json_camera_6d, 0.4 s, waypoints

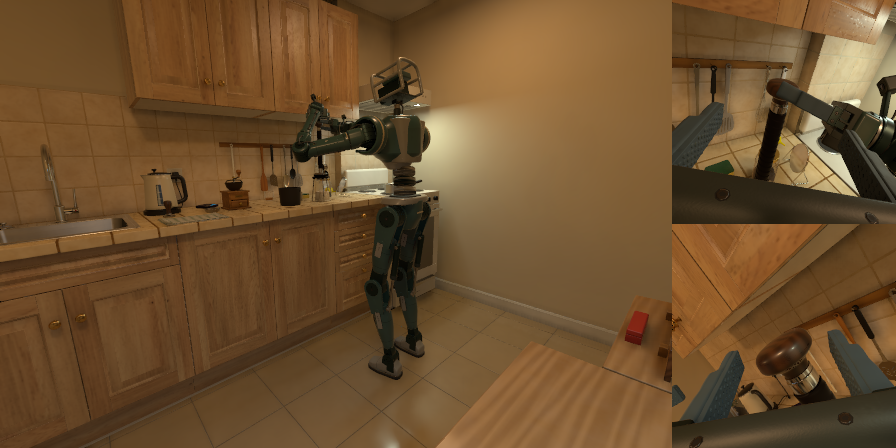R -98 -635 1900, -96 -19 20, 16 17 97, 77. L -106 -627 1761, -3 -11 99, 100 -3 2, 104. Base. Camera 1152, -3 -98 -20
{"right": {"position": [-0.098, -0.635, 1.900], "rotation": [0.218, -0.966, 0.137, 0.165, 0.175, 0.971], "gripper": 0.077}, "left": {"position": [-0.106, -0.627, 1.761], "rotation": [-0.030, -0.994, -0.109, 0.999, -0.033, 0.023], "gripper": 0.104}, "base": [0.000, 0.000, 0.000]}

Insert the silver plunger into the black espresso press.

{"right": {"position": [-0.056, -0.651, 1.889], "rotation": [0.221, -0.966, 0.137, 0.164, 0.176, 0.971], "gripper": 0.098}, "left": {"position": [-0.106, -0.627, 1.761], "rotation": [-0.030, -0.994, -0.109, 0.999, -0.033, 0.023], "gripper": 0.104}, "base": [0.000, 0.000, 0.000]}
